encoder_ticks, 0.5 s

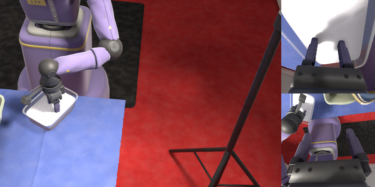R joints 142 34 -97 94 115 -98 61, 443 -97 361, 0 -1 -100, 0 -100 1, 68. L joints 58 26 -61 101 43 -95 9, 398 66 43, 0 0 -100, -77 -64 0, 38. Torso joints 22. Camera 1265 349 1066, -69 1 -73, -6 100 7
3668,2430,946,3118,3353,929,2739,68,2709,2347,1350,3193,2537,964,2152,38,22

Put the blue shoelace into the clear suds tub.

3667,2430,945,3119,3352,929,2739,68,2828,2373,1370,3326,2681,824,2249,38,22
